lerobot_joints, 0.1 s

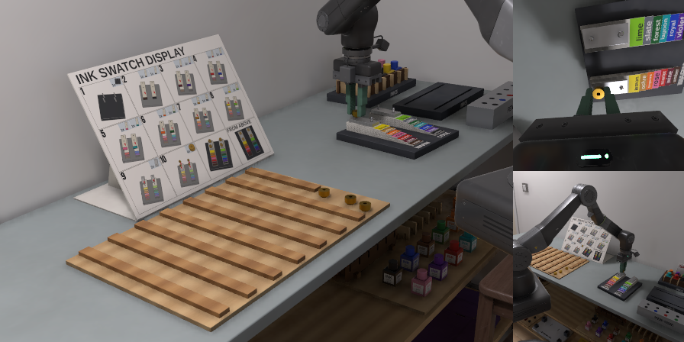R joints -2 62 63 0 56 76, 685 -47 66, 0 0 -100, -97 -26 0, 20. Torso joints 466. Base. Camera -626 911 566, 82 -43 -37, -48 -88 -4
{"j1.pos": -1.5, "j2.pos": 61.5, "j3.pos": 62.9, "j4.pos": 0.2, "j5.pos": 55.6, "j6.pos": 76.5, "grip.pos": 19, "t1.pos": 466.5, "forward.pos": 0.0, "left.pos": 0.0, "turn_left.pos": 0.0}

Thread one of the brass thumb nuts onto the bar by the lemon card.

{"j1.pos": -1.5, "j2.pos": 61.6, "j3.pos": 63.0, "j4.pos": 0.2, "j5.pos": 55.3, "j6.pos": 103.4, "grip.pos": 0, "t1.pos": 466.3, "forward.pos": 0.1, "left.pos": -0.1, "turn_left.pos": 0.0}
